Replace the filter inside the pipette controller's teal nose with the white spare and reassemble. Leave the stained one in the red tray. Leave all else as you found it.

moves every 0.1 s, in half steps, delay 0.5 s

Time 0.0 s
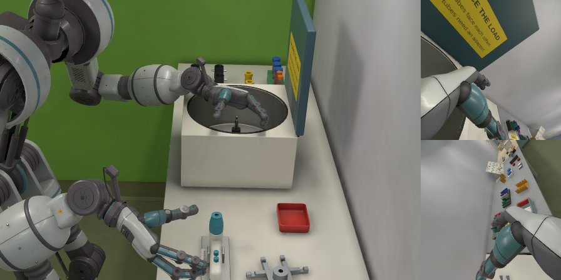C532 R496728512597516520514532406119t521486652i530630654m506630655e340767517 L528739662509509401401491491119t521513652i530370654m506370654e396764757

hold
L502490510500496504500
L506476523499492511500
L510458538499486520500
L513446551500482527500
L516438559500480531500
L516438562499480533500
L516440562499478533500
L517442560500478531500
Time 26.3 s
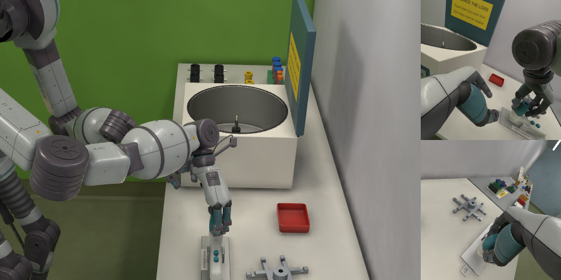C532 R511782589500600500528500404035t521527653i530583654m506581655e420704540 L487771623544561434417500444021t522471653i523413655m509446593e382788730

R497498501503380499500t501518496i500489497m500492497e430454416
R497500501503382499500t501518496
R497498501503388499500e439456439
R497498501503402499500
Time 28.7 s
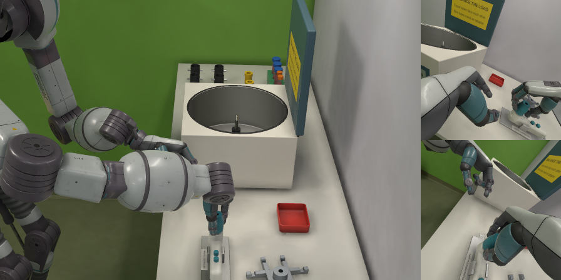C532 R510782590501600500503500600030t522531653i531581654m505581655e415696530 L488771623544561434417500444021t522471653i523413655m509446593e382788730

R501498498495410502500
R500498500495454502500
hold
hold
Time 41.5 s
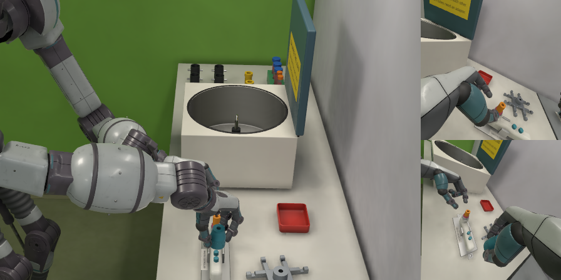C532 R509758548500600500573500569030t522529653i529578654m506580655e386675506 L504774599544561434417500444021t522471653i523413655m509446593e414779718

R499500502
hold
Lt500498500
Lt500495500i500504500
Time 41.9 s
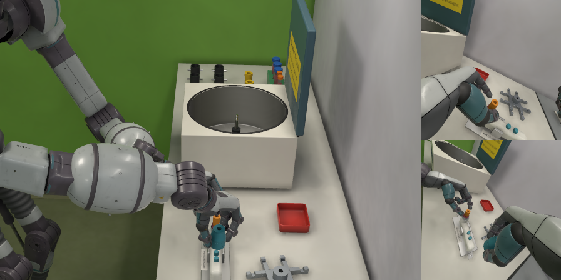C532 R510758548500600500573500569030t522529653i530578654m506580655e386674506 L509779592544561434417500444021t522471653i523413655m509446593e418777713

hold
L500500500t500495500i500504500
Lt499496500i500504500
Li500504500
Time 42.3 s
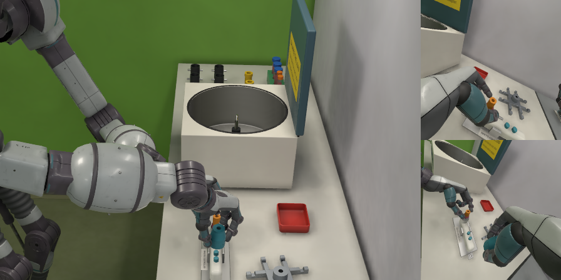C532 R509758548500600500573500569030t522529653i530578654m506580655e386675506 L510780591544561434417500444021t522471653i523413655m509446593e418777713

Lt500497500i501504500
Lt500496500i500504500
Lt500496500i500504500
Lt500496500i500504500
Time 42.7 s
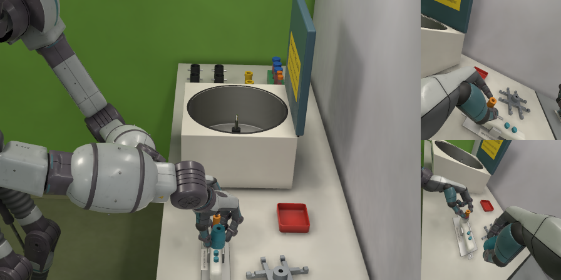C532 R509758548500600500573500569030t522529653i530578654m506580655e386675506 L510780591544561434417500444013t522465653i523418655m509446593e418777713

Lt500499500i500501500
Lt501496499i501504499m500500498
Lt501494498i501506498m500501496
hold
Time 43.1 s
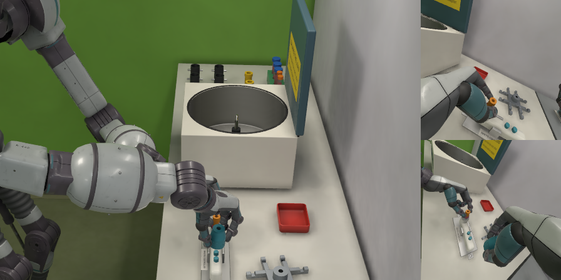C532 R509758548500600500573500569030t522529653i530578654m506580655e386675506 L510780591544561434417500444007t521461653i523422655m509446593e418777713

Lt501493498i501508498m500500496
Lm500500496
Lm500500496
Li501507498m500500496
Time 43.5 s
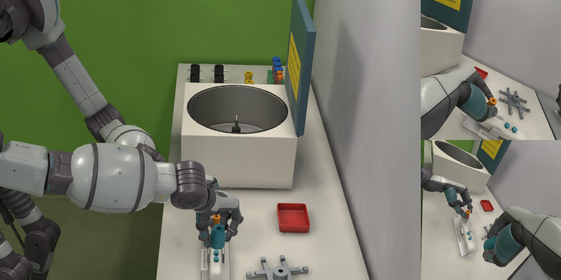C532 R509758548500600500573500569030t522529653i530578654m506580655e386675506 L510780591544561434417500444006t521460653i524423655m509446591e418777713

L500498500
L500492500m500500496
L500478500
L499458502m500500496
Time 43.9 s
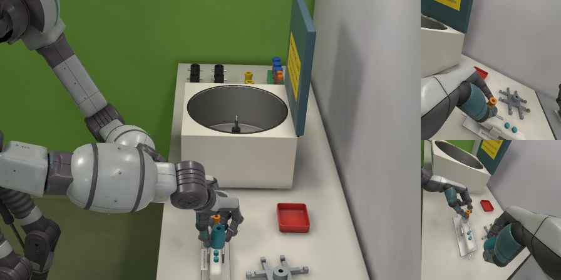C532 R509758548500600500573500569030t522529653i530578654m506580655e386675506 L510780591544561434417500444005t522460653i524424655m509446586e418777713

L501440512e519490503
L504426533e524486519
L508420555m500498499e525484535
L509418571e524486545
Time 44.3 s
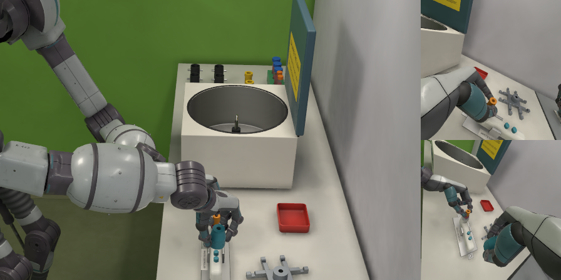C532 R509758548500600500573500569030t522529653i530578654m506580655e386675506 L510778591544561434417500444005t521460653i524424655m509446582e418777712

L510418579e524484550
L511418581e526482551
L510416579501500498500e527478549
L512420580e525476548
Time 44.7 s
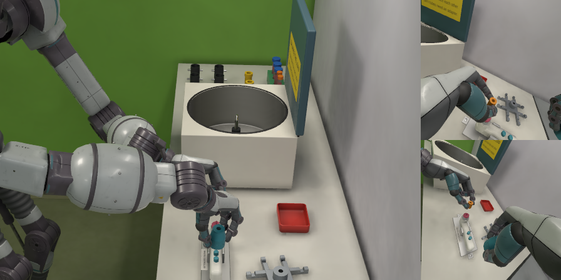C532 R509758548500600500573500569030t522529653i530578654m506580655e386674506 L510764597544561434417500444005t521460653i524424655m509445579e422775715

L511422581e524474550
L512422584e524472550
L513426587e523472554
L514430589e521470557
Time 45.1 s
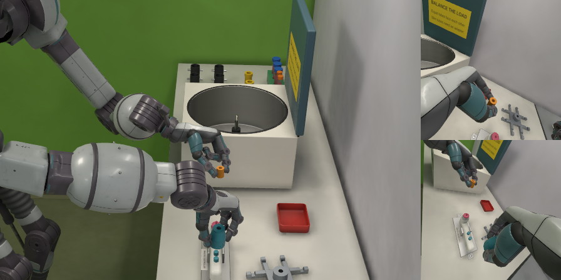C532 R509758548500600500573500569030t522529653i530578654m506580655e386675506 L512747613544561434417500444006t521460653i524424655m509444579e427771726

Rt500511498m500490496 L515432592e519468561
L515438592e516468563
L516440595e511466563
L517442597e506466570
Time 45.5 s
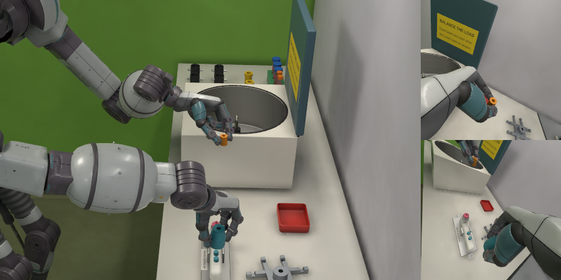C532 R509759548500600500573500569030t522529653i530578654m506580655e386675506 L515732630545561435417500444006t521460653i524424655m509444579e431766736

L519450601500498500500e497466574
L520460604e488468579
L523470607e480470582
L524482610e469474585
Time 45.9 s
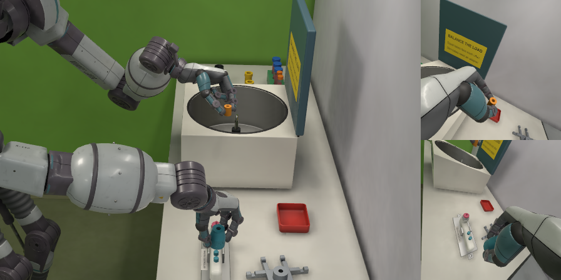C532 R509758548500600500573500569030t522529653i530578654m506580655e386675506 L517720646544561434417500444006t521460653i524424655m509444579e434762746

L526490611e460476585
L528500610e450478583
L528516610
L532526607
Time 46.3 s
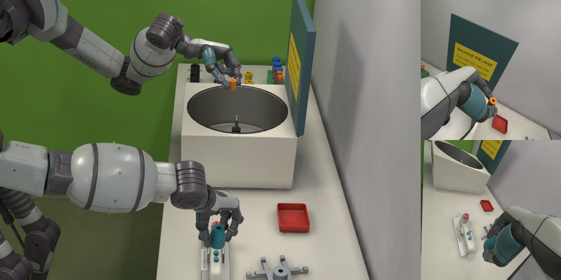C532 R509758548500600500573500569030t522529653i530578654m506580655e386675506 L522710670545561435418500443006t521460653i524424655m509444579e432754765

L533534605
L535538602
L535544602e441488551
L535544600e447486545
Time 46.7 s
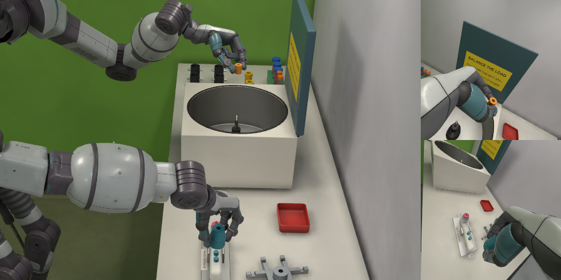C532 R509758548500600500573500569030t522529653i530578654m506580655e386675506 L526709689545561435417500444006t521460653i524424655m509444579e426750778

L536544598
L539542597
L541544598
L544544597
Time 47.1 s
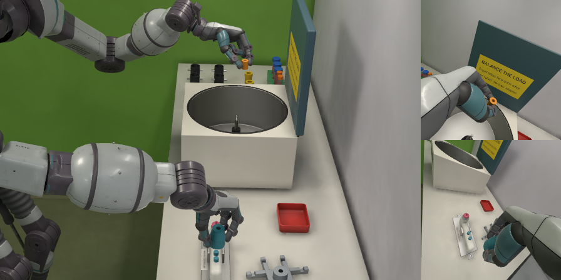C532 R509758548500600500573500569030t522529653i530578654m506580655e386675506 L534717713545561435417500444006t521460653i524424655m509444579e410747793

L547546595
L551548592
L554550589e502480514
L557554584e511480510
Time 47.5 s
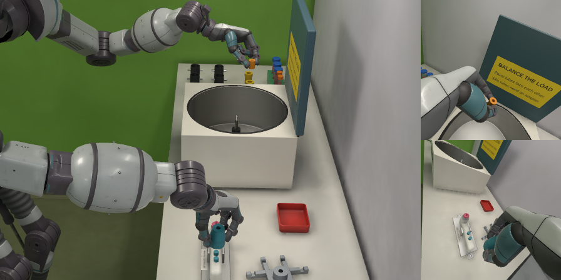C532 R509758548500600500573500569030t522529653i530578654m506580655e386675506 L541726733545561435417500444006t521460653i524424655m509444579e402745799

L560556577e520486501
L564564569e531494491
L569566563e539498484
Rt498512498 L572572553
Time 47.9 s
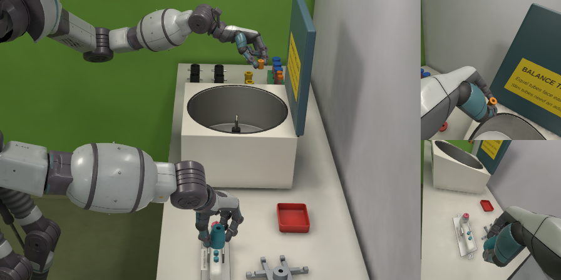C532 R509758548500600500573500569030t522529653i530578654m506580655e386675506 L551735752544561434417500444006t521460653i524424655m509444579e400742802

L574574543
L576578535
L576582526
L576586517502496501500
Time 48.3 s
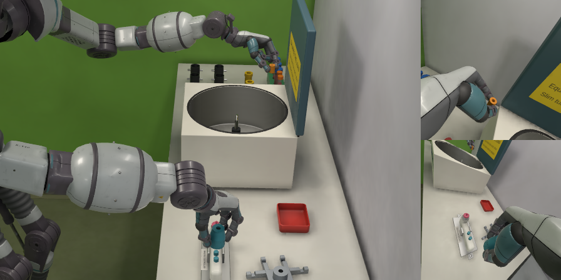C532 R509758548500600500573500569030t522529653i530578654m506580655e386674506 L562746765544561434417500444006t521460653i524424655m509444579e403740803

L577584511
L576584504
L568574502501498498500
L552558499
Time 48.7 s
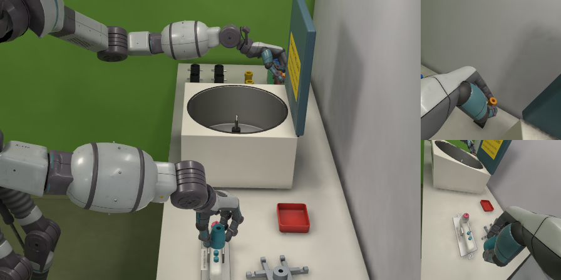C532 R509758548500600500573500569030t522529653i530578654m506580655e386674506 L576761775544561434417500444006t521460653i524424655m509444579e414740797

L535536497
hold
hold
hold
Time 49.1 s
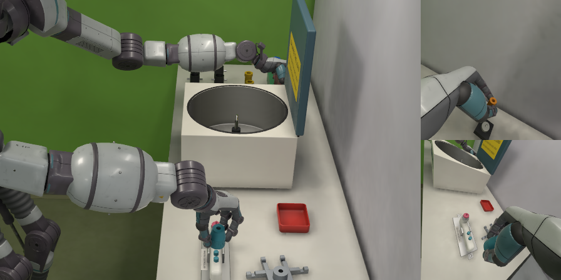C532 R509758548500600500573500569030t522529653i530578654m506580655e386674506 L593780778545561435418500443006t521460653i524424655m509444579e434741779

L500500500
L500502500
L487504494
L474506485501500503500
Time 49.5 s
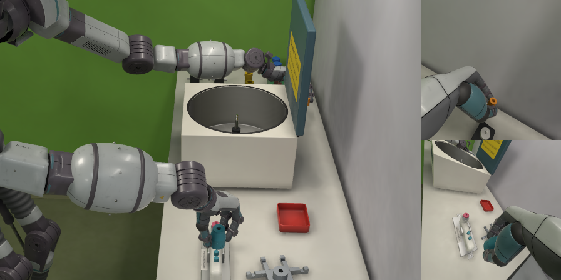C532 R509758548500600500573500569030t522529653i530578654m506580655e386675506 L597785777546561435418500443006t521460653i524424655m509444579e440740774

L459512480
L453512477498500504500
L461520481
L475520488
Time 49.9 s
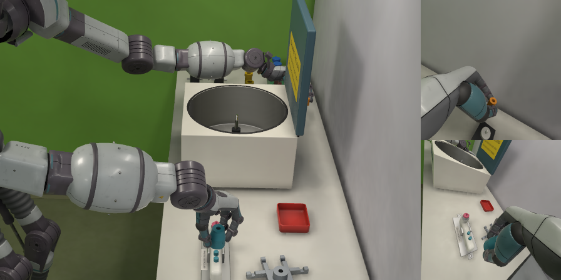C532 R509758548500600500573500569030t522529653i530578654m506580655e386675506 L596785777546561435418500442006t521460653i524424655m509444579e439740774

L490522493
L497522496
L501520498
L500518500
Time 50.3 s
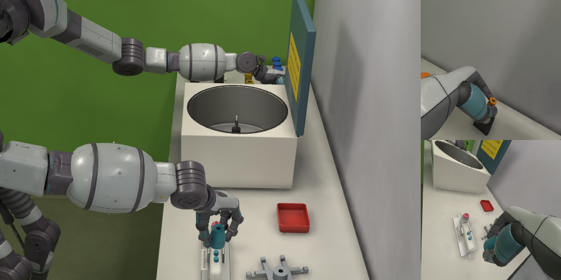C532 R509758548500600500573500569030t522529653i530578654m506580655e386675506 L588788773545562436419499442006t521460653i524424655m509444579e429746780

L500518500
L500514500
hold
L499504502
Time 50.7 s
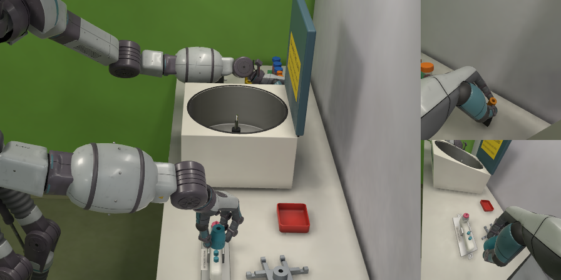C532 R509758548500600500573500569030t522529653i530578654m506580655e386675506 L587792772544562435418498442006t521460653i524424655m509444579e428747779

hold
hold
hold
L500506500
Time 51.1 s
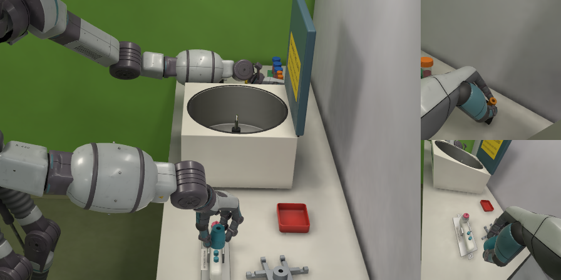C532 R509758548500600500573500569030t522529653i530578654m506580655e386675506 L587795772544562435418498442006t521460653i524424655m509444579e428748777

L500510500t502495499i501505499
Lt500498500i500502500
Lt500501500i500499500
hold
Lt500501500
Lt500501500i500499500
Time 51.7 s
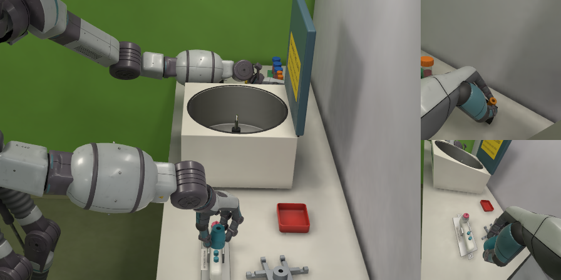C532 R509758548500600500573500569030t522529653i530578654m506580655e386675506 L586795772544562435418498442006t521460653i524424655m509444579e429748777

Lt500503500i499497500
Lt500508500i499493500m500501503
Lt500510500i499490500m500501504
Li499492500m500502509
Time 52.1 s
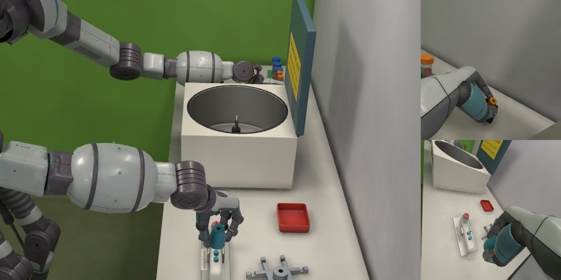C532 R509758548500600500573500569030t522529653i530578654m506580655e386675506 L586796772544562435418498442008t521462653i524422655m509444579e429748777

Lm500500507
Lm500500508
Lm500500506
hold
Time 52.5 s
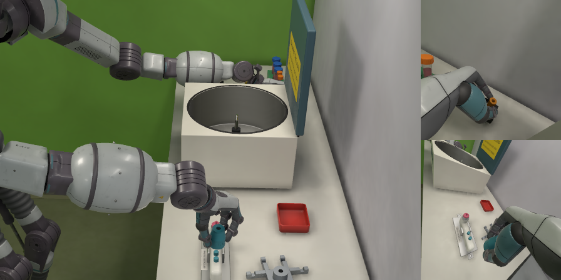C532 R509758548500600500573500569030t522529653i530578654m506580655e386675506 L587796772544562435418498442015t521467653i523418655m509444580e429748777

hold
hold
hold
hold
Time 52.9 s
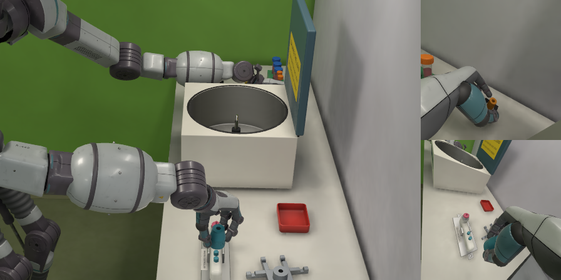C532 R509758548500600500573500569030t522529653i530578654m506580655e386675506 L586796772544562435418498442024t521472653i522411655m509445589e429748777

L499496502
L488484516
L474466534
L459438538
L450414524
L447402507e437474574
L447398494
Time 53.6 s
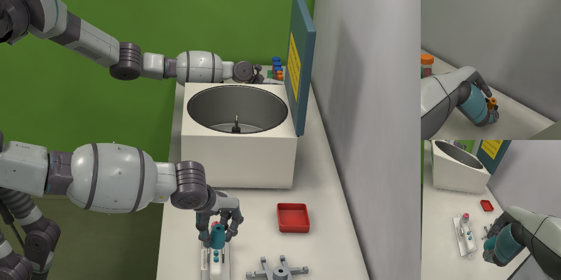C532 R509758548500600500573500569030t522529653i530578654m506580655e386675506 L586795772544562435418498442024t521473653i522411655m509446593e428748778

L448398483498502499500
L448400479
L445404471498502499500
L443406463
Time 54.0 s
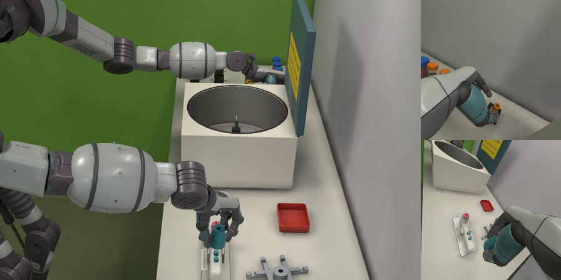C532 R509758548500600500573500569030t522529653i530578654m506580655e386675506 L578782779545562436419499442024t521473653i522411655m509446593e416745791

L440414450498502499500
L441424438
L442440423498502499500
L446456411
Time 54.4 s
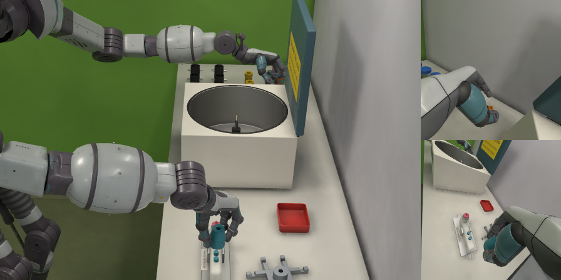C532 R509758548500600500573500569030t522529653i530578654m506580655e386675506 L569764776545562436419499442024t521473653i522411655m509446593e408741799

L449476399496502498500
L456488396
L460498391
L463502390
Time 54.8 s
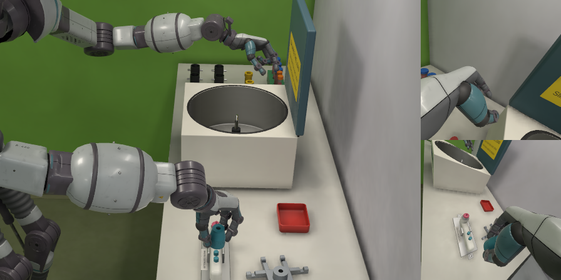C532 R509758548500600500573500569030t522529653i530578654m506580655e386675506 L556745765546561435419500442024t521473653i522411655m509446593e399740805

L464508388e504544455
L465508389e508542453
L467502390e513540451
L467502390498502499500e515540447
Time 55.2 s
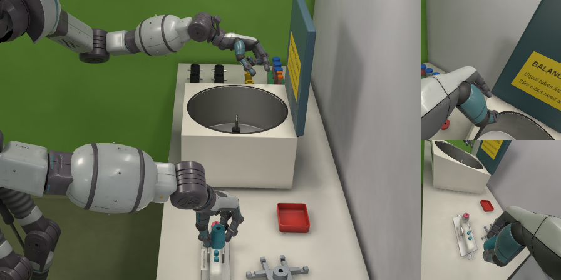C532 R509758548500600500573500569030t522529653i530578654m506580655e386675506 L546740745546560435418500442024t521473653i522411655m509446593e396748799

L467496390e517540444
L464494391e519538438
L464492391500500500500e522538433
L463496390500498500500e521538430
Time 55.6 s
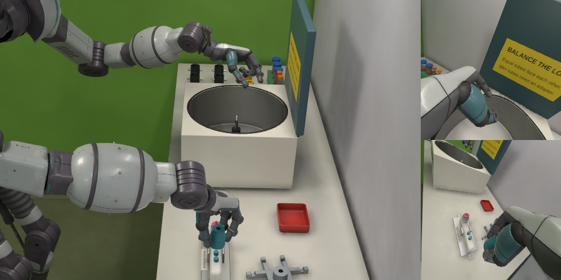C532 R509758548500600500573500569030t522529653i530578654m506580655e386674506 L539741723546560434418500442024t521473653i522411655m509446593e398757789

L463496390
L462498392500496500500
L462504392500494500500e513538410
L461510389498494499500e508538406
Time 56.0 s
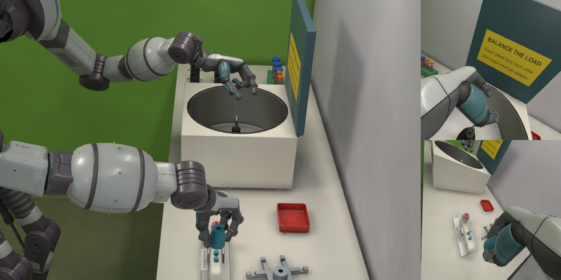C532 R509758548500600500573500569030t522529653i530578654m506580655e386674506 L533740700546559434418500443024t521473653i522411655m509446593e402765776

L460516391498492499500e501536402
L462522392500490500500e495536397
L461524394500490500500e489532396
L461532394500488500500e481530397
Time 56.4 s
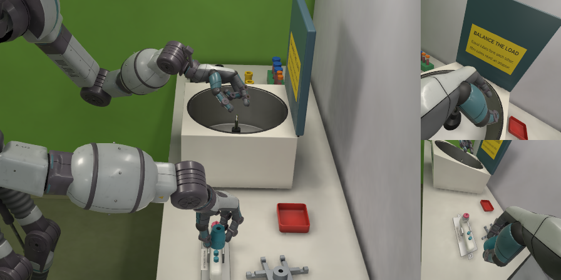C532 R509758548500600500573500569030t522529653i530578654m506580655e386675506 L526740681548559435419500441024t521473653i522411655m509446593e405771764

L462540396498486499500e474528398
L464542396498486499500e489514419
L464548397499486502500e507504441
L465550400500484500500e533490460
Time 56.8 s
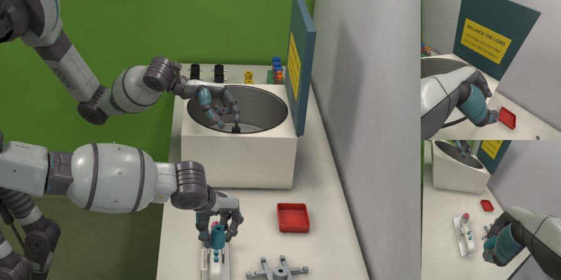C532 R509758548500600500573500569030t522529653i530578654m506580655e386674506 L518743657553558438424501436024t521473653i522411655m509446593e405780739

L465558405500484500500e544484466
L468560406500484500500e526492448
L467562408499484502500e494502421
Rt497512497 L466564405499482502500e475508405
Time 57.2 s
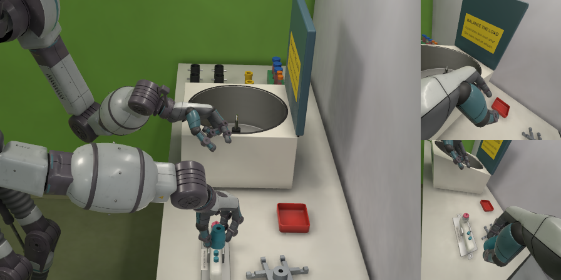C532 R509758548500600500573500569030t522529653i530578654m506580655e386674506 L510751636559558443430500429024t521473653i522411655m509446593e402784723

L469562409500482500500e473504404
L474562416500484500500e474500412
L490554439499490502500e484498438
L504542464
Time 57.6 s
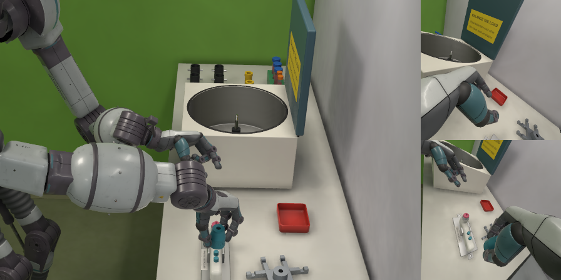C532 R510758548500600500573500569030t522529653i530578654m506580655e387675506 L504762617565557450439500421024t521473653i522411655m509446593e407783712

L508526488
L504508497500500500500
L502500501
hold
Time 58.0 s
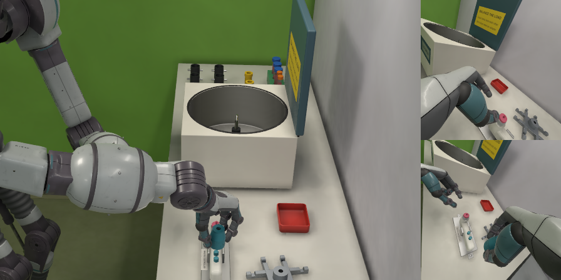C532 R509758548500600500573500569030t521529653i530578654m506580655e386674506 L498775599571557458449500414024t521473653i522411655m509446593e402783695

Rt500512497
L509502495
L522506486
L535512479
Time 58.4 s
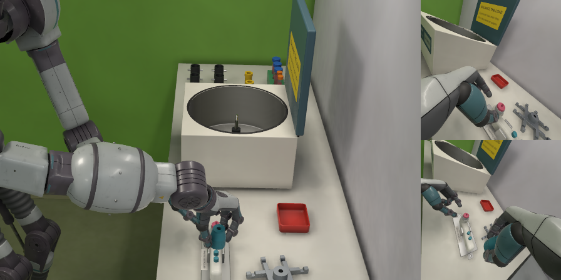C532 R509758548500600500573500569030t520529653i530578654m506580655e386675506 L499779596571557459450500413024t521473653i522411655m509446593e402783693

L539516475e533482483
L534518477e544480493
L526516484e542482501
L514516494e525490503
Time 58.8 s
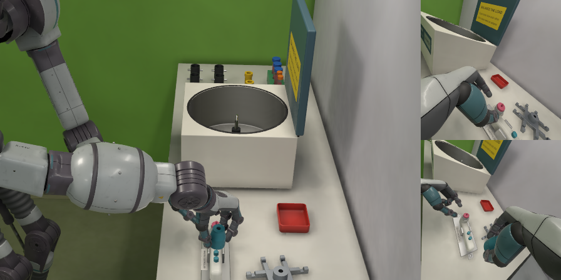C532 R509758548500600500573500569030t521529653i530578654m506580655e386675506 L500780596571557459450500414024t521473653i522411655m509446593e403782692

hold
L500500500
hold
Lt500496500i500504500
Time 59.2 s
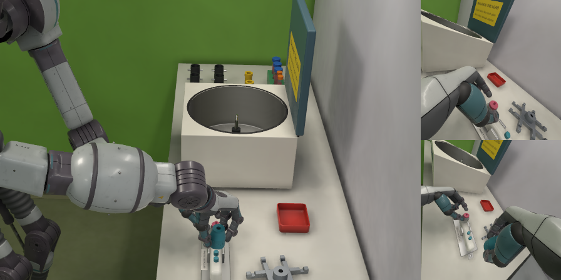C532 R509758548500600500573500569030t521529653i530578654m506580655e386675506 L508783591571557459450500413024t521473653i522411655m509446593e410779690

Lt500495500i500506500
Lt500495500i501506500
Lt500496500i501506500
Lt500496500i501506500
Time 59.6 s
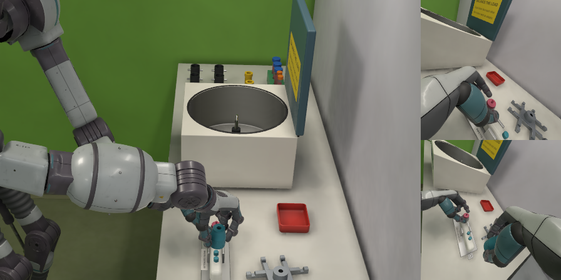C532 R509758548500600500573500569030t521529653i530578654m506580655e386675506 L509784591571557459450500414024t521473653i522411655m509446593e411778690

Lt500496500i501506500
Lt500496500i500501500
Lt500499500
Lt500497499i500505498
